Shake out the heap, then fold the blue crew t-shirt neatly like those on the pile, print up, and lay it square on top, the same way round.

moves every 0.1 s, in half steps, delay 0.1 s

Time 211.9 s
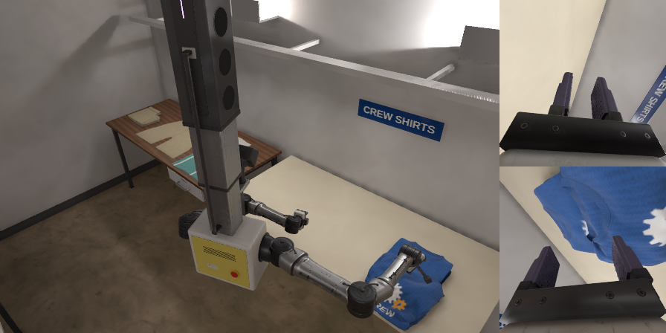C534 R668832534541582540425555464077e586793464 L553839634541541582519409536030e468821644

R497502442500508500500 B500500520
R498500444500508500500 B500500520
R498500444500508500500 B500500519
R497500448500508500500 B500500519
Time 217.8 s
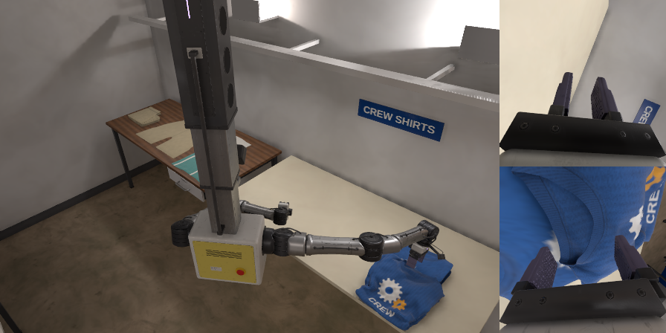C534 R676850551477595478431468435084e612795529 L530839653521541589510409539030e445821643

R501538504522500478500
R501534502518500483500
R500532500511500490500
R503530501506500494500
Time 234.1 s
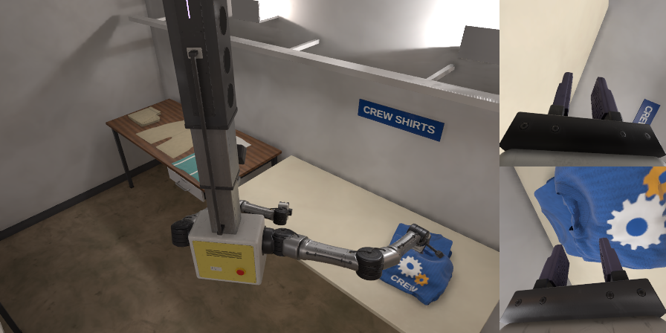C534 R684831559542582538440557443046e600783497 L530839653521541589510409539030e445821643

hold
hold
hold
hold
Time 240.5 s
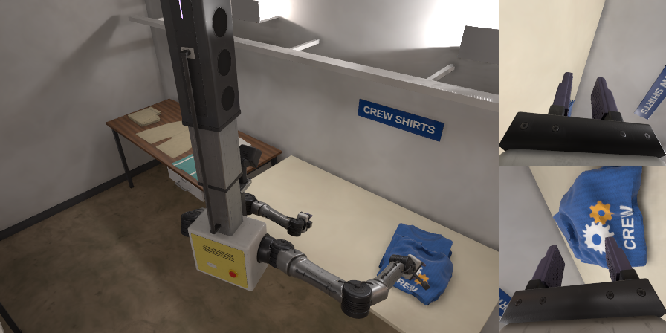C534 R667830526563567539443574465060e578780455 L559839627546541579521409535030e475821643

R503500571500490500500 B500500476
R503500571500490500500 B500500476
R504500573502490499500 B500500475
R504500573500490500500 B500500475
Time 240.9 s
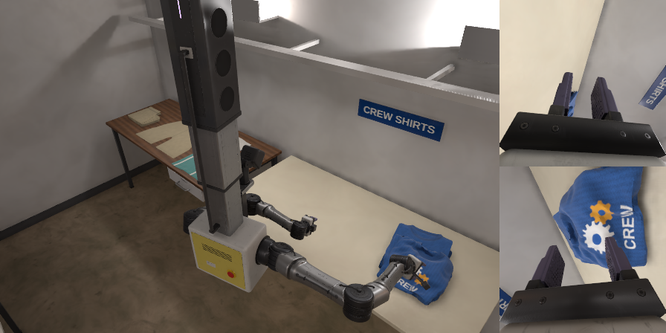C534 R667830526563567539443574465060e579783453 L566839619552541575524409533030e482821641

R506500572500490500500 B500500475
R505500575500490500500 B500500475
R505500575500490500500 B500500474
R505500575500490500500 B500500474
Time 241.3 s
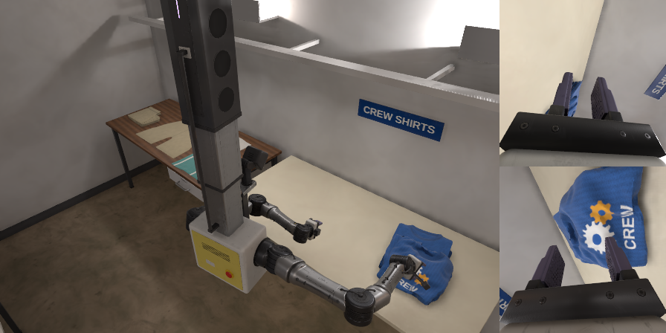C534 R667830526563567539443574465060e580786451 L571839611558541571526409531030e489821639

R505500575500490500500 B500500474
R503500577500490500500 B500500474
R503498577500488500500 B500500474
R505498576500488500500 B500500474
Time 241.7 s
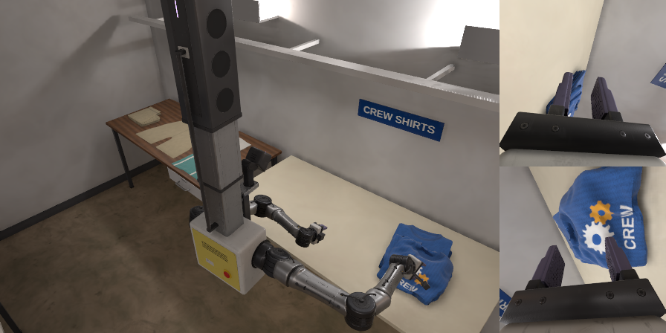C534 R667830526563567539443574465060e581791450 L576839602563541566528409529030e496821637

R505500576500490500500 B500500474
R505500576502490499500 B500500473
R503500577502490499500 B500500473
R503500575500490500500 B500500474
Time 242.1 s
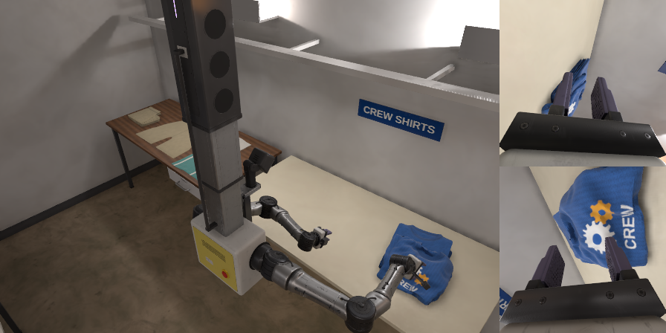C534 R667830526563567539443574465060e581795449 L580839593568540561530409527030e504821634

R505502575500490500500 B500500474
R505500576499488498500 B500500474
R505500576500488500500 B500500474
R505500575500490500500e530510545 B500500475
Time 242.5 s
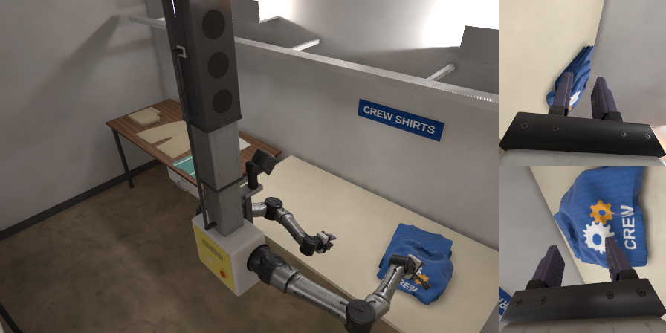C534 R667830526563567539443574464060e581800449 L584839584572541556532409524030e511821630

R502500573500490500500 B500500475
R503498575500490500500 B500500475
R504500573500490500500 B500500475
R504500573500490500500 B500500475
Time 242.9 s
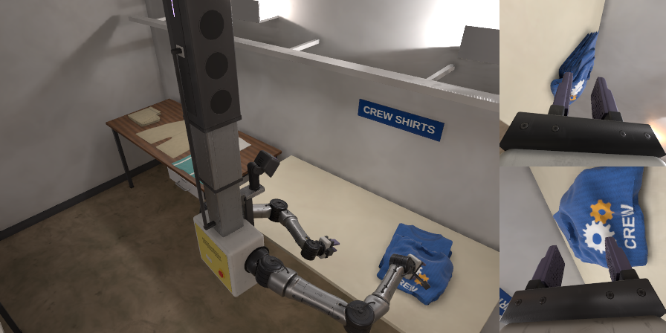C534 R667830526563567539443574465060e581802450 L586839575576541551534409522030e517821626

R505500570500490500500 B500500475
R505500570500490500500 B500500476
R504500568500492500500 B500500476
R503500569500492500500 B500500477
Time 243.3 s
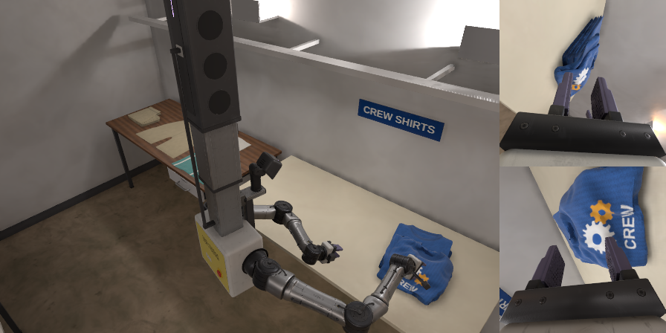C534 R667830526563567539443574465060e580804451 L589839565580541545536409519030e523821622

R504500566500490500500 B500500477
R503500564500490500500 B500500478
R503500563500492500500 B500500478
R503498563499492498500 B500500478
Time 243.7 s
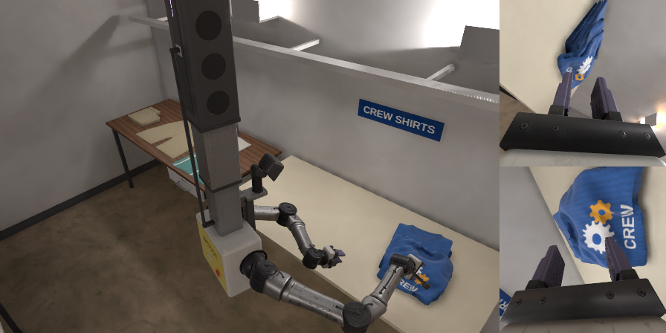C534 R667830526563567539443574464060e579806452 L590839556583541539537409517030e528821617

R504498560499492498500 B500500479
R504500560502492499500 B500500480
R505500558502492499500 B500500481
R502500556500492500500e517494537 B500500481
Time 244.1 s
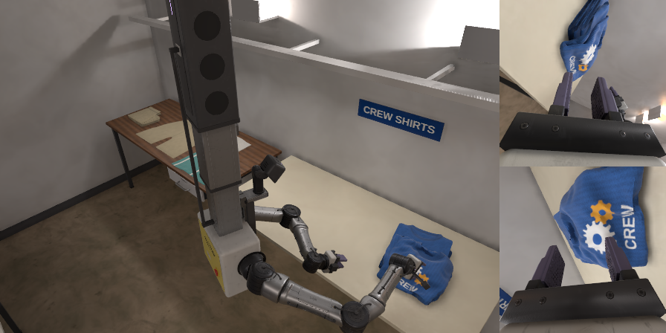C534 R667830526563567539443574465060e578807453 L590839548585541534538409515030e532821613

R502500554500492500500 B500500481
R503500552500492500500 B500500482
R504500547500494500500 B500500483
R502500548500494500500 B500500484
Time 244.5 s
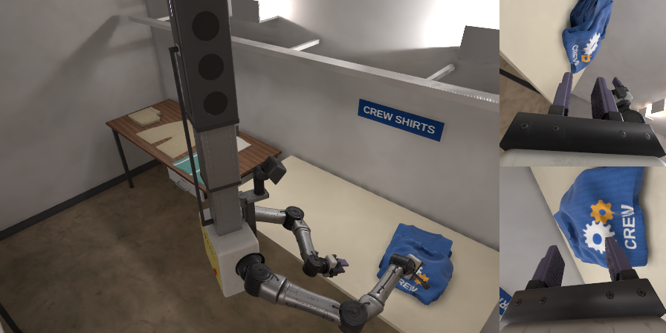C534 R667830526563567539443574465060e576807455 L591839541587541530538409513030e536821609

R503500546500494500500 B500500484
R504500543500494500500 B500500485
R504500541500494500500 B500500485
R501500540500494500500 B500500486
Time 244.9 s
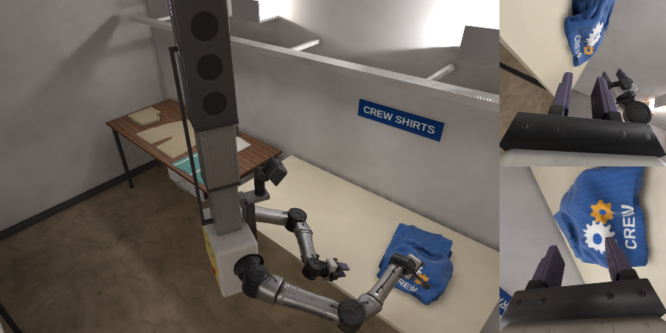C534 R667830526563567539443574465060e575807456 L590839535588541526539409511030e539821605

R500500538500494500500 B500500487
R502500535500496500500 B500500488
R503500533500496500500 B500500489
R502500531500496500500 B500500490
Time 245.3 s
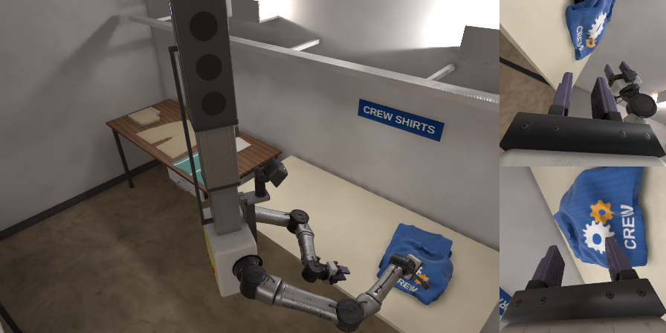C534 R667830526563567539443574465060e574807458 L590839530589541522539409509030e542821602

R503500528500496500500 B500500490
R502498525500496500500 B500500491
R501498523 B500500492
R502500518500498500500 B500500493
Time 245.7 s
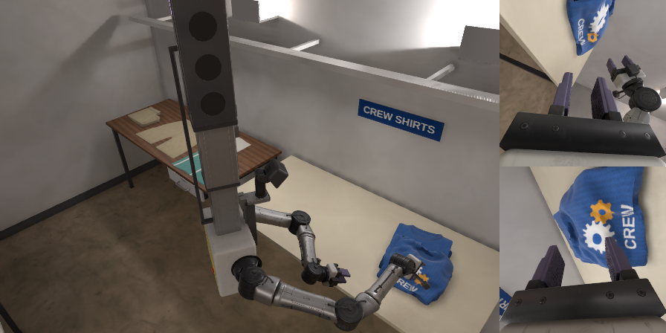C534 R667830526563567539443574465060e573808459 L590839527589541520540409508030e543821599

R502500518500498500500 B500500494
R501500515500498500500 B500500495
R500500513500498500500 B500500496
R501500510 B500500496
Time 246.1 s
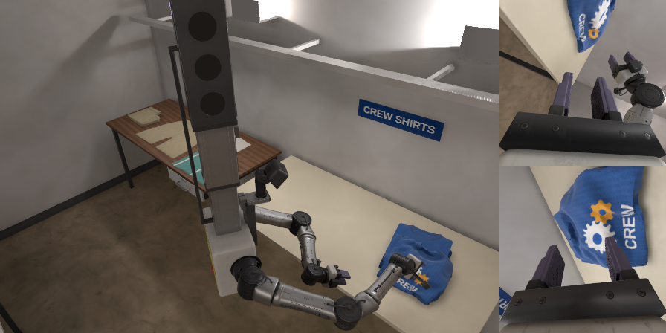C534 R667830526563567539443574465060e573807460 L589839525590541518540409508030e544821598

R501500508
R499500504 B500500498
R499500504
R501500502500498500500
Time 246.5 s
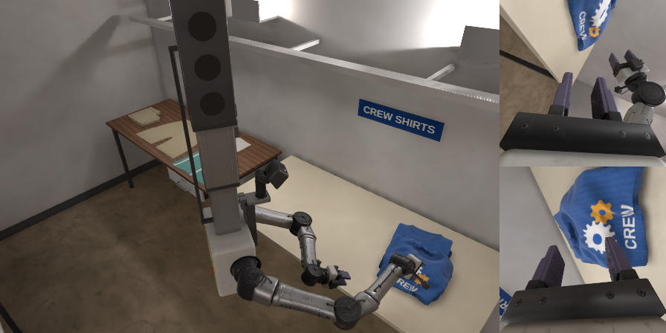C534 R667830526563567539443574465060e572808460 L589839524590541518540409507030e545821597

hold
R500500500
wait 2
L503500501500500500504
R500502494 L518500511499498503500
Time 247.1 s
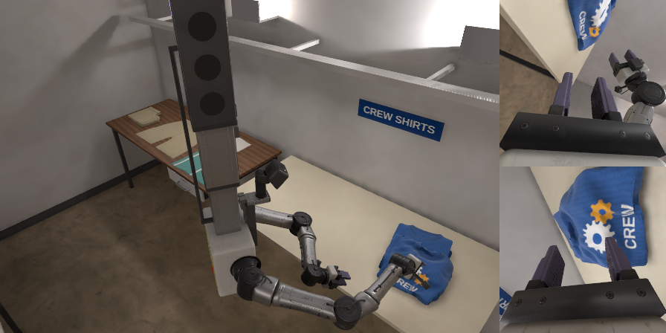C534 R667830526563567539443574465060e572808460 L589839524590541517540409507030e545821597

R498506488501500497500 L537498521499496504511
R498510482502498495500 L557496535498492507500
R499512477504498494503 L569496542497490510507
R499514473504498494500 L578498547497490510500
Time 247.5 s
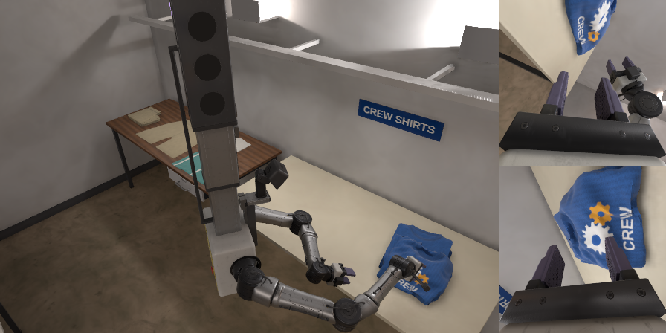C534 R667831525564566540444575465060e571809458 L594838527588543519542409509041e545820599

R497514473504500494500 L578496547497490510506
R497512473504500494500 L577496545497490510500e505480509
R496514476502498495500 L577496545497490510507
R497514473502498495500 L577496545497490510500
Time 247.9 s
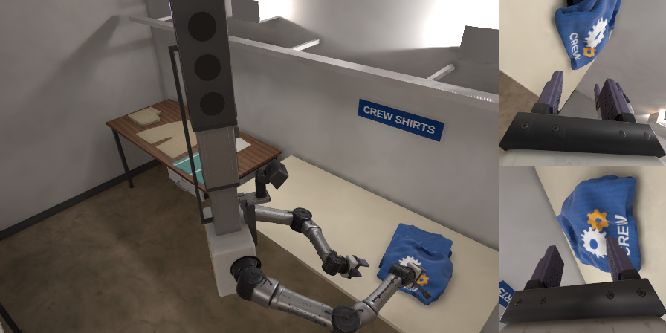C534 R666834519566562542448578467063e569812452 L611838537583549525547413514054e546818602

R498512475504498494500 L574496544497492510503
R499510479 L559498535496494508500
R499506485501500497500 L540498524498496505500
R498504494501500497500 L521498512499498503500
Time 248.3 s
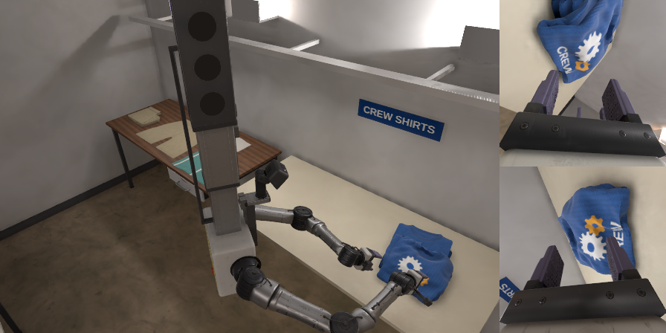C534 R666836514568558545451581468063e566814448 L628837547577556529553417520064e547815601

hold
hold
hold
L500502500
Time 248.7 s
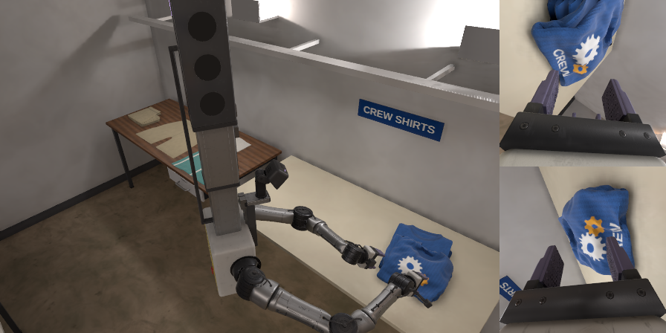C534 R665837513568557545452582468063e566814447 L630837548576557530553418521064e547814600

R502508499e500504500 L500508500e500504500
R500522500e500518500 L500522500e500518500
R500538500e500534500 L500536500e500534500
R498550501e500546500 L498550501e499546498
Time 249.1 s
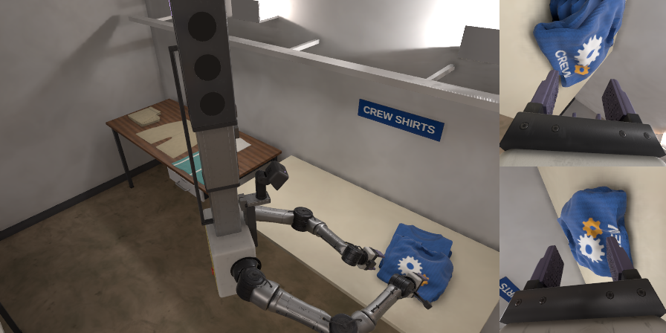C534 R666839513568557545452582468063e566816447 L630839548576557530553418521064e547815600

R500550500e500546500 L498550501e499546498
R500544500e500542500 L500544500e499542498
R502538499e500540500 L502540499e499538498
R500534500e500536500 L500534500e500536500
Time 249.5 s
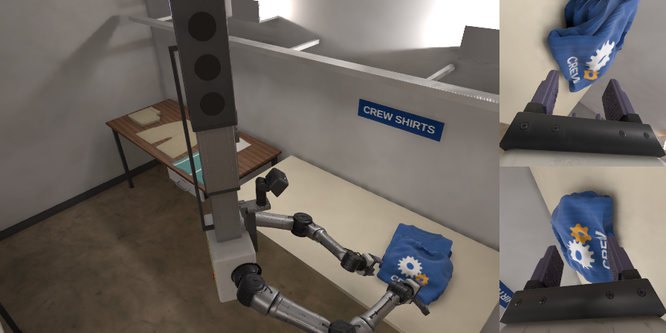C534 R666850513568557545452582468063e566825447 L630850548576557530553418521064e547825600

R500536500e500536500 L500536500e500536500
R500538500e499536498 L501536502e500536500
R500538500e500538500 L500538500e500538500
R500536500e500536500 L500536500e500538500
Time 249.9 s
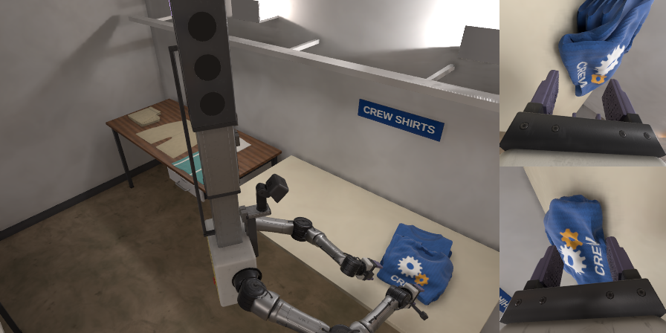C534 R666857513568557545452582468063e566833447 L630857548576557530553418521064e547832600

R500534500e499536498 L500536500e500536500
R500526500e501534497 L500528500e502532499
R500514500e501522497 L500514500e502520499
hold
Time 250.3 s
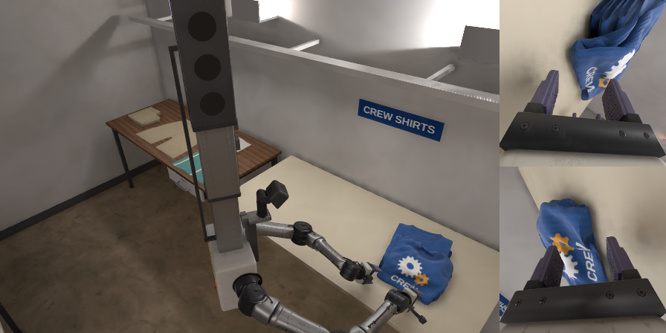C534 R666864513568557545452582468063e566840447 L630865548576557530553418521064e547840600

hold
hold
hold
R511514509499502503500 L513512506499500504500
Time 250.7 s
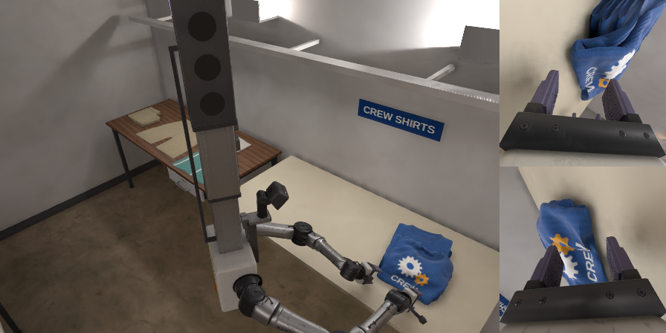C534 R666864513568557545452582468063e566841447 L630864548576557530553418521064e547841600

R527524518496502506503 L528524514498502507503
R539528527495504510500 L541530520497504510500
R541528528493504511500 L544528523496506512500
R534524524494504508500 L538524519
